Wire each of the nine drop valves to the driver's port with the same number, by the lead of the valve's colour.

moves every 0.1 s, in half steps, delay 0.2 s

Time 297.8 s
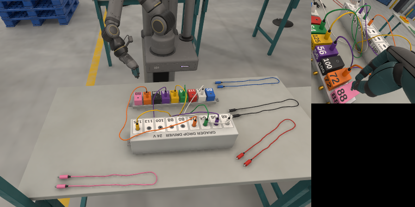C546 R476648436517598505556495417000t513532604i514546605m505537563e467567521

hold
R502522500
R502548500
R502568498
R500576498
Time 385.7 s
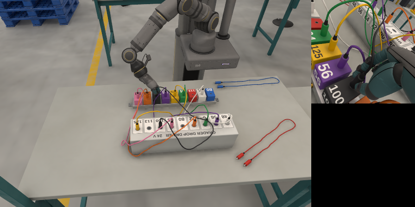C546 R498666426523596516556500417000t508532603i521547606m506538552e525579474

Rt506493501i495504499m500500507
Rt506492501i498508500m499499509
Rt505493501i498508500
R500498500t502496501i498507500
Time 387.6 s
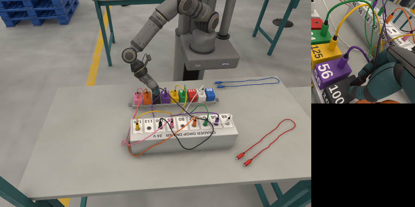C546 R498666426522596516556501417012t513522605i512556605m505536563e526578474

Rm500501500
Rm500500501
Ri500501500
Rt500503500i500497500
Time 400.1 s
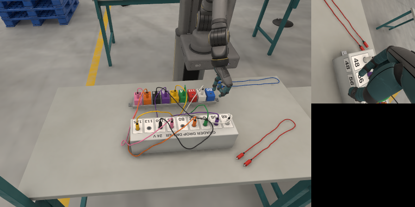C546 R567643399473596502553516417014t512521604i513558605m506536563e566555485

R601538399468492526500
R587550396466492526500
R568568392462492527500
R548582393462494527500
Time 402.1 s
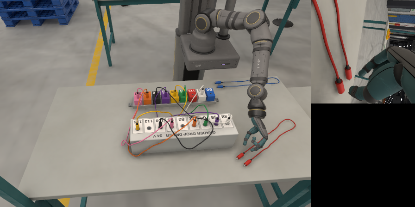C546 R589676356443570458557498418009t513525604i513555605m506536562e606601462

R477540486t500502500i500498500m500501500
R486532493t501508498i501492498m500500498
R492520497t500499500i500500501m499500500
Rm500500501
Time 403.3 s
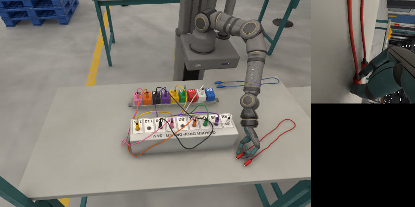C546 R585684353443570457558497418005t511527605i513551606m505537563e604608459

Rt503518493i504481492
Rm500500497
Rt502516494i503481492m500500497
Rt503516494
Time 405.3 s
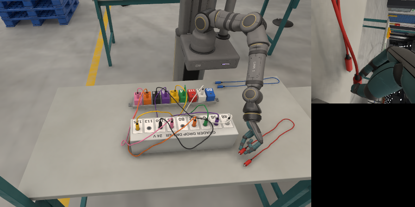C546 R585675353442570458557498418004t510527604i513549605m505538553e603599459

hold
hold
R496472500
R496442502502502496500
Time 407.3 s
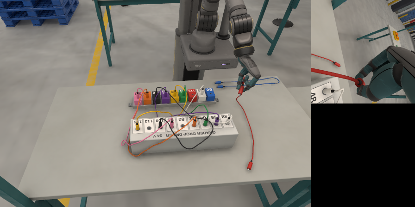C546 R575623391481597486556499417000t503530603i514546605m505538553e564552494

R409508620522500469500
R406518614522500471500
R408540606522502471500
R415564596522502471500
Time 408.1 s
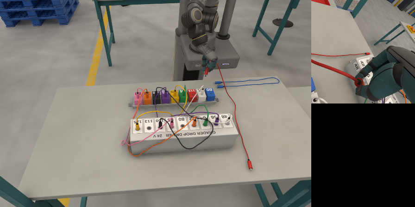C546 R552631425508600506556501417000t503529603i514546605m505538553e562551505

R479624521515502479500
R485602513511502487500
R494564506
R496534502t507514496i502488495
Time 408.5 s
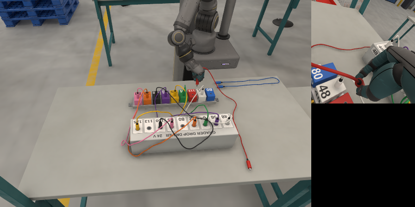C546 R547654431524596517556501417000t502529603i514546605m505538553e551556488

Rt507508498i501493497
Rt507506499i500495498
R500500500
Rt506507499
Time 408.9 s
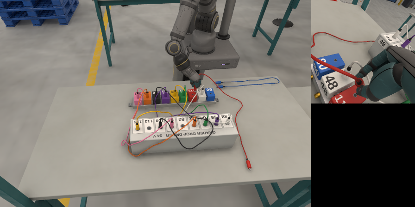C546 R546660432525595518556501417000t502530603i515546605m505538553e549558485

Ri501493498
hold
hold
hold
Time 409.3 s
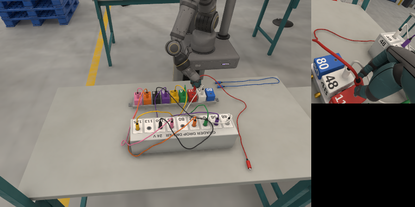C546 R546660432525595518556501417003t506528604i514548605m505538553e549558485

hold
R501476490
R503454480498502502500
R509432463489508507500
R514424447481518515500
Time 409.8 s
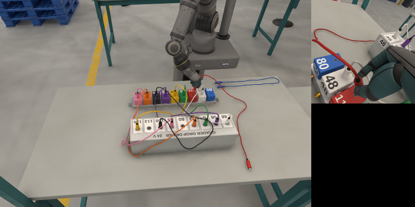C546 R546660432525595518556501417003t506528604i514548606m505538553e549557485

R517424431475524520500
R521428421472528522500
R524434415470530524500
R528440412470532526500
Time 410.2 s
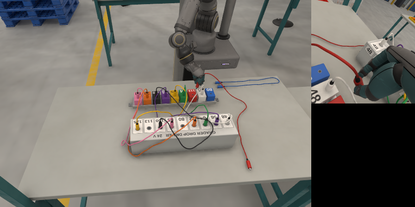C546 R548648423519598507548497413003t506528604i514548606m505538553e556553494

R536448410472532528500t503510497i501490496
R544456409474532528500t502511497i501489496
R558466412476534530500t502513496i502487495
R568480418476534530500t502515495i502486494
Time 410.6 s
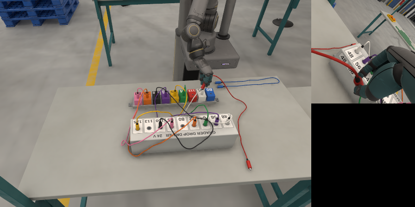C546 R552639409505599491534490407002t506528604i514548605m505538553e561552498

R577502435476534530500t503516494i502485493
R579528453476532530500e535508462
R573556481480534531500t513515496i500486494
R562576504482536533500
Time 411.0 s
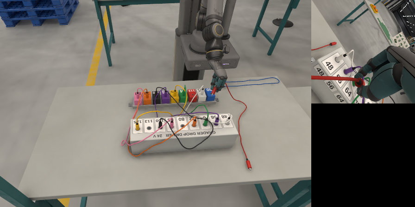C546 R560636398488597481521483404000t501531602i517545604m505538553e563552497

R546590525482538535500
R535598539482538535500t511504500i493494497
R529600544484538535500t510498502i492497499
R525600544486538535500
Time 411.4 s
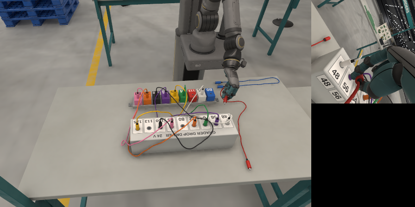C546 R570646396469592475506476403000t503539600i523542604m505538553e569554489

R521602542487540537500t511504500i498490496
R519604537489540537500i500490496
R514598531492532532500t504510498
R508584523494522522500t503512497
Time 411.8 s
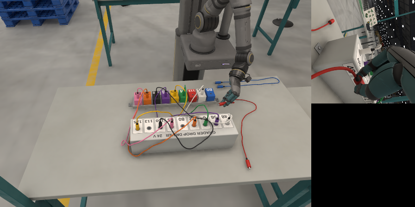C546 R574661402448582477492468406002t507529604i515548606m505538553e579563475

R503558514497512512500
R499532508t503511496i501491497
Rt503511497
hold
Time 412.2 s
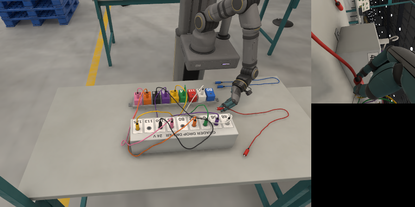C546 R575675407434573483483463409002t507528604i514548606m505538553e589576464

Rt504510498
hold
R498502500
R500516500
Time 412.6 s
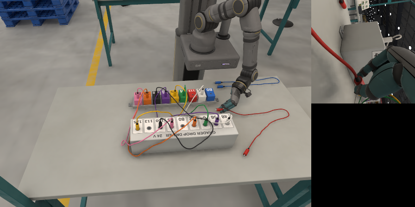C546 R575676407433572483483462409002t506529604i514548606m505538553e590578463

R500534498
R500544498
R498542498t503508498i500492498
R498528500t501503499i500497499
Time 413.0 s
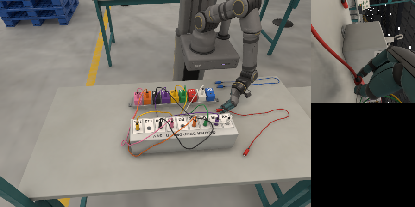C546 R575679407433572483483463409002t506529604i514548606m505538553e591581461

Rt500499500i501500500
Ri500501500
Rt501499500i500502500
Rt501498500i500502500
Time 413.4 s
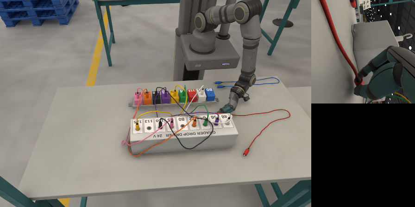C546 R575684407433572483483462409004t505527604i514549606m505538553e592584460

R498500500t501496500i500505499
Rt504492500i499508499m500499504
Rt507492500m500500505
Rt508492500i499504500m500500505
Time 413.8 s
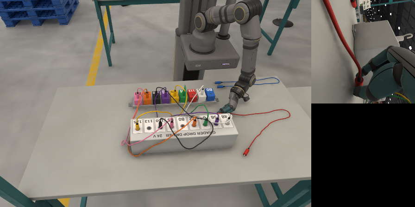C546 R575684407433572483483462409006t506526604i514551606m505538553e592584460

R500502500t509493501m500500505
Rt510493501m500499504
R500502500t510493502m500500502
R500484500t511493502m500500502
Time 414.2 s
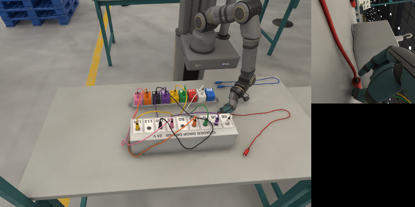C546 R575683407433572483483462409013t508522603i513558605m506537559e592584460

R500462500t511493502
R500432500t511493501
R500410500t505497501m500500501
R498420500t496503500
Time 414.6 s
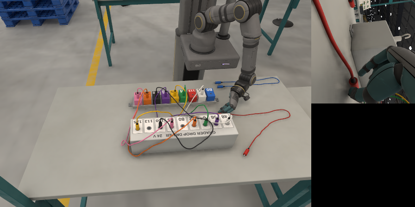C546 R575680407433572483483463409018t517517605i513558605m506537562e591580462

Rt493505500
R498478500
hold
hold
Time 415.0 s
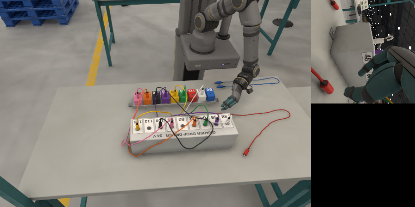C546 R575669407433572483483463409017t515519605i513558605m506537562e588573466

hold
R500474496
R503448492502498500500
R507416486506488502500
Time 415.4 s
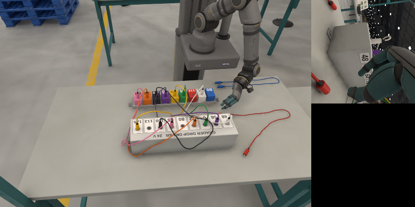C546 R575669407433572483483463409015t513520605i513558605m506537562e588573467

R511398481514476505500
R516388473518466507500
R519388463519462509500
R525394454519460511500
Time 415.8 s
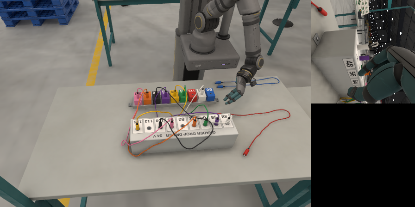C546 R577657405433572481489466407015t513520605i513558605m506537562e584566472

R532404440519460513500
R543422427519460513500
R550442413517460515500
R555468406517458515500
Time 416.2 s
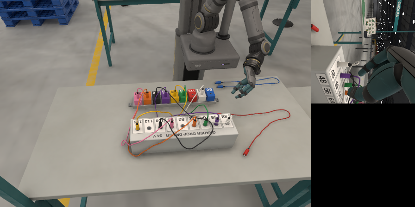C546 R582640396434570474514478403015t513520605i513558605m506537562e577557483

R557494402515458517500
R555524406515458517500
R550550413513458519500
R543576425513456519500
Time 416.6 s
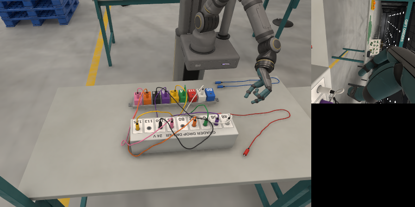C546 R589636383434568467533487407015t513520605i513558605m506537562e578559480

R534594438511456519500
R525608454511456521500
R521616463509456521500
R516622473509456521500
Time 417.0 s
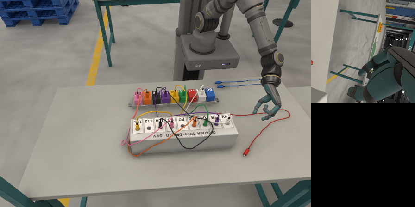C546 R597648370436563456556499417015t513520605i513558605m506537562e582569467

R514620477507458521500e500568444
R509608485505466516500
R505588490503478510500
R502558496502488504500
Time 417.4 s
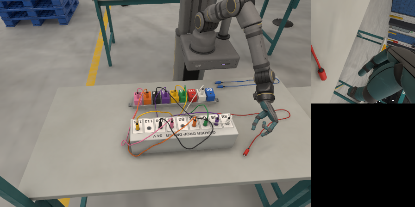C546 R599666366440558445572509432015t513520605i513558605m506537562e583579459

hold
hold
hold
hold
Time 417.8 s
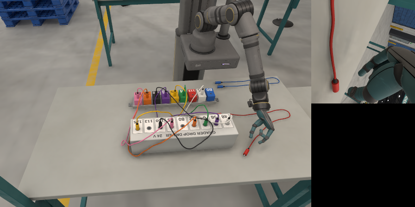C546 R600674365442557442576511436015t513520605i513558605m506537562e582584456

R489512489t499503500i499497500
R479524481t500504499i500497499
R470534472500500502500t500509498i501492498m500500499
R466538470t500502500i500498500m499500500
R466538470t500506499i500494499m500500499
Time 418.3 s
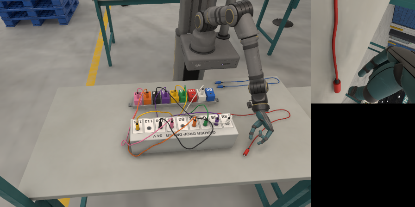C546 R599675364442557442576511436012t513522605i513556605m506537562e582585455

R468540472t499498501i499502501m500500501
R475536480498500500500
R485530489t500497501
R494518496
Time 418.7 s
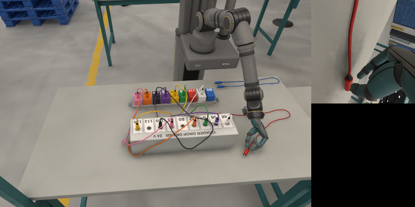C546 R593682359441556442576512436006t513527604i513552605m505537562e580593451

R498510498t500499500
hold
hold
hold
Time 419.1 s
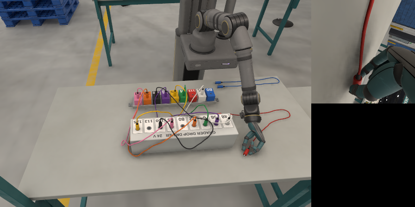C546 R592684358441556441576511436008t513525605i513553605m505537563e579595450

Rt500506500i500497501
hold
Ri500496500
Rt500502499
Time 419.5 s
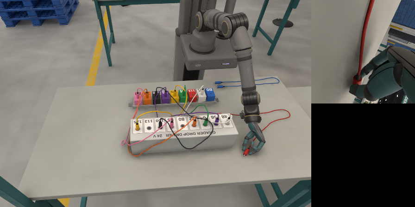C546 R593684358442555441576511436005t513527605i513552606m505537563e579595450

Rt501508497i502491497m500500499
R496508502t502514495i503485495m500500497
Rt502518493i503481492
Rt502516494m500500497
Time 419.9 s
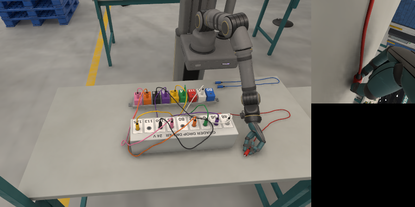C546 R593684358442555441576511436003t513529604i513551606m505537562e579595450

Rm500500497
R496508502
Rm500500497
hold
R496504502
R496500502m500500498
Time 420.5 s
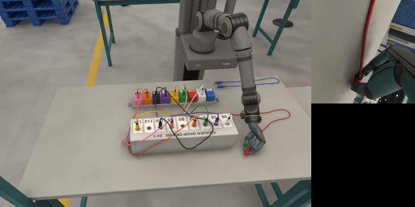C546 R593684358442555441576511436002t513530604i513550605m506537556e579595450

R496488502
R496474502
R498458502t501513495i503484494m500500498
R500448502t501508498i502489497
R500454502t500507498i501491497m500501498
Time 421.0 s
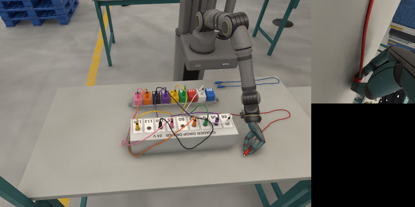C546 R592682358442556441576511436002t513529604i513550605m506537555e579592451

R500468500
Rt501508498
hold
hold
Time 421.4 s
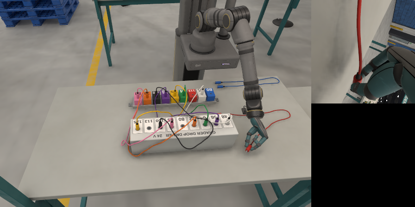C546 R592676358442556441576512436003t512528604i513550605m506538553e580588453

hold
R496472500e491482507
R492444499500502498500
R484406499498504496500
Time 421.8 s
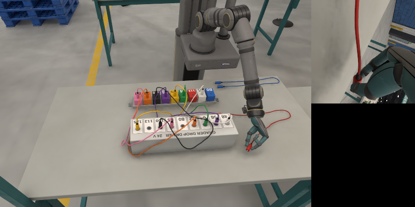C546 R592676358441556441576512436004t513528605i513550605m506538553e580588453

R474384500498508494500
R458368499496510494500
R444368500496512494500
R426374499497512492500
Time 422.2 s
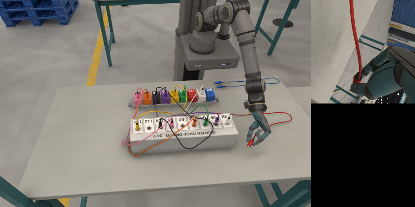C546 R590662358441557442574510434004t513528605i513550605m506538553e578578459

R410384498497514492500
R392404497499514490500
R376426497501514490500
R364450497501514488500
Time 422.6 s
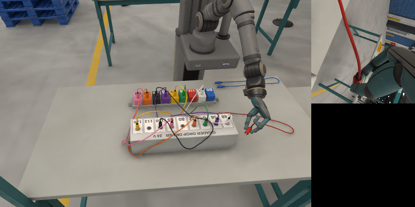C546 R579643358440558445570505429004t513528605i513550605m506538553e575568466

R356470496503516488500
R352484496503516486500
R350492496505518486500
R350496496505518484500
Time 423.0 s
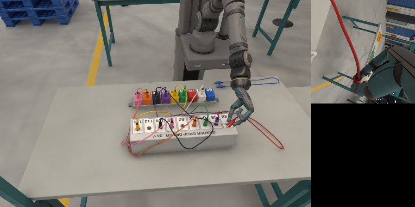C546 R559635358440562450565502424004t513528605i513550605m506538553e567566468

R350498496507518482500
R350498498510520479500e465524480
R353498504510520477500e476526476
R370496529512522475500e481512491
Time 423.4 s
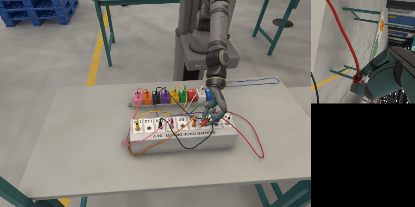C546 R539635357440568457558499419004t513528605i513550605m506538553e560567467

R398494559512522473500t502511497i502491497
R447494593514522471500t501509498i501493498
R496496614514524469500
R533496625514524465500t501509497i501491497
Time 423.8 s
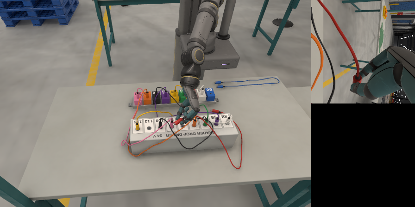C546 R516635362447579469547497412004t513528605i513550605m506538553e555568467

R553498628515526463500t502511496i502489496
R559498626517526461500t501513495i502487495
R560498624517526459500t502514495i503486495
R560500620515526457500t502516494i503484494
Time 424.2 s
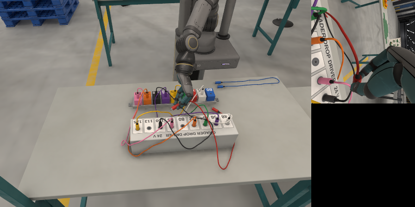C546 R521634381459589481535496406003t513529604i513550605m506538552e560558479

R558502616513526457500t502517494i503483493
R556508612513524457500
R553514608511524457500
R551526604511524455500
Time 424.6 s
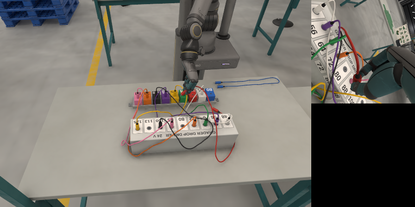C546 R530635400478597492521496402003t513529604i514550605m506538552e562552493

R547538600509524455500
R542554589507526454500
R537568581505526456500
R529584568503524454500t502512496i501487495
